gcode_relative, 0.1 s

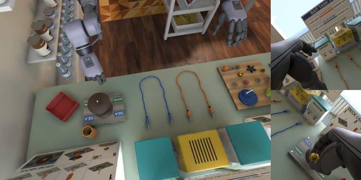R 417 -291 167, 0 0 -100, 98 21 0, 17, tips 14 31 124, 22 64 125, 5 62 125, -12 42 56, -28 39 52. L 395 265 267, 38 -9 -92, -92 -2 -38, 96, tips 15 12 123, 26 -105 124, 5 -106 125, -16 -106 122, -40 -102 103. Base. Camera 779 -176 740, -42 5 -91, 19 98 -4

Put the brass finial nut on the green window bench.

T1 G91 G1 X-7.9 Y3.1 Z-7.3 A0.1 B-0.3 C-3.7 S2.4
